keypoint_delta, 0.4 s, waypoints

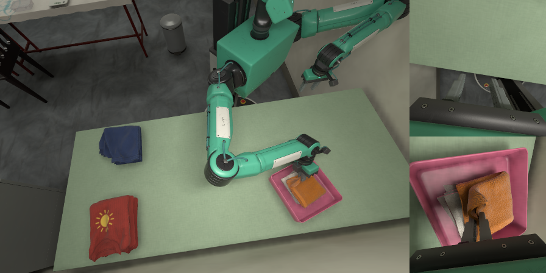R 394 877 169, 19 88 -43, 36 -47 -80, 7. L 473 784 601, 1 100 1, -99 1 -13, 49. Base. Camera 947, -6 91 40, 100 6 0

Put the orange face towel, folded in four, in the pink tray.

R500500500490513522510487477 B500500500
